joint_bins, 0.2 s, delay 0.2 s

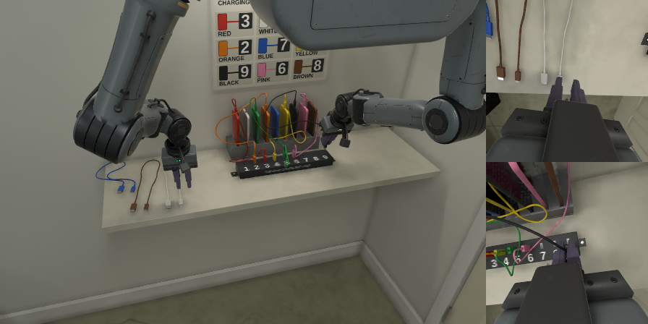R joints -15 4 -4 91 1 -46 5, 424 -243 872, 50 -1 -87, -1 -100 0, 7. L joints -6 29 -21 87 -46 -54 62, 340 262 848, 10 -5 -99, -13 -99 4, 20. Torso joints 748. Base. Camera -553 337 1514, 80 -23 -56, -27 -96 1

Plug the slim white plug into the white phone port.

128 128 128 128 128 128 128 1 129 127 129 127 125 126 129 54 128 128 128 128
